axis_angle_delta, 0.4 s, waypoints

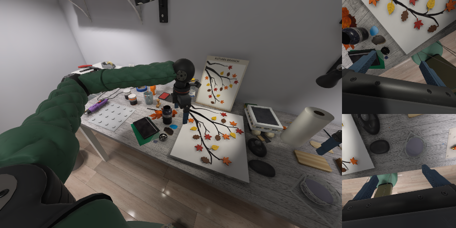R 523 -424 1040, 0 0 -100, 0 -100 0, 110. L 570 143 1016, 0 0 -100, -80 -61 0, 110. Base. Head 21 41. Camera 139 28 1398, 70 27 -66, 35 -93 0

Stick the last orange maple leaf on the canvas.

right position: 0.0 0.0 0.0
left position: 0.7 7.4 4.1; rotation: 0.03 0.02 1.00 8.6; gripper: 11.0
base: 0.0 0.0 0.0
